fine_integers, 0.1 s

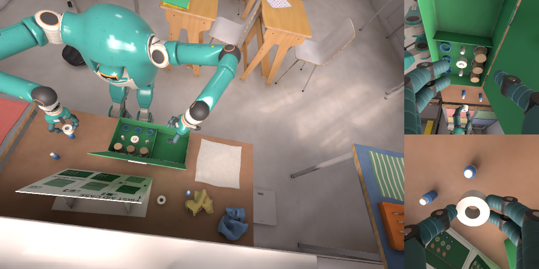R 441 -136 142, 8 -8 -99, -76 64 -11, 34, tips 0 -25 145, 12 26 146, -12 25 147. L 421 348 250, 3 -41 -91, 100 9 0, 56, tips 0 37 146, 12 -36 147, -12 -36 147. Base. Camera 790 392 1028, -45 12 -89, -11 98 18
44145,-13631,14196,-13148,28090,-1580,3379,0,-2548,14502,1152,2563,14635,-1151,2519,14684,42098,34827,25035,18923,20626,-4105,5558,0,3683,14569,1152,-3596,14663,-1152,-3575,14654,0,0,0

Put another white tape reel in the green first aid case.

43206,-8708,14425,-13887,27691,-1576,1911,0,-1502,14177,1152,1828,14454,-1152,1530,14453,42126,34850,25025,18915,20613,-4111,5562,0,3703,14571,1152,-3628,14667,-1152,-3560,14661,9,11,0
